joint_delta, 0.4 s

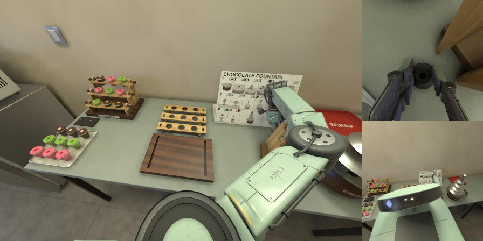R joints 59 99 -106 54 -96 103 -50, 697 -450 38, -37 -33 -87, -66 75 0, 28. Torso joints 618. Base. Camera 237 10 550, 70 9 -71, 12 -99 0

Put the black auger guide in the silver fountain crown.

R500500500500500500500486
